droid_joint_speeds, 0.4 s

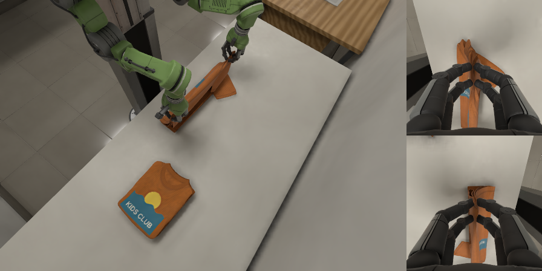R joints 1 -40 58 91 117 151 -64, 338 -201 935, -9 0 -100, -100 0 9, 0, tips 18 -5 146, 18 11 147, -18 9 147, -18 -8 147. L joints 1 -40 60 89 117 151 -64, 342 204 935, -9 1 -100, 100 -1 -9, 1, tips 18 6 147, 18 -11 147, -18 -9 147, -18 8 147. Torso joints 811. Base. Camera 600 -449 1622, -16 34 -93, 80 60 8

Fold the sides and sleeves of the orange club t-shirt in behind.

[0.00, 0.31, -0.03, -0.44, -0.05, 0.06, -0.05, 1.00, 0.000, 0.000, 0.000, 0.000, 0.000, 0.000, 0.000, 0.000, 0.000, 0.000, 0.000, 0.000, 0.00, 0.32, -0.05, -0.43, -0.03, 0.04, -0.02, 1.00, 0.000, 0.000, 0.000, 0.000, 0.000, 0.000, 0.000, 0.000, 0.000, 0.000, 0.000, 0.000, 0.001, 0.000, 0.000, 0.000]
